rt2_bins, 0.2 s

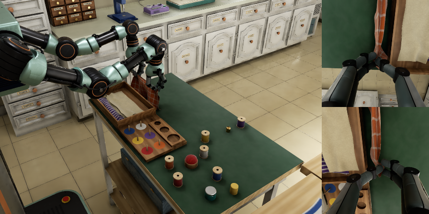R 634 -98 107, 0 15 -99, 100 -1 0, 0, tips 0 8 141, 12 20 145, -12 21 145. L 648 84 106, 0 -16 -99, -100 1 0, 0, tips 0 7 146, 12 -5 147, -12 -4 147. Base. Camera 9 -1151 827, 44 70 -56, 84 -55 -2

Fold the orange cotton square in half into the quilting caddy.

0 128 128 128 128 128 128 255 128 128 128 128 128 128 128 128 128 128 128 128 128 128 128 255 128 128 128 128 128 128 128 128 128 122 128 128
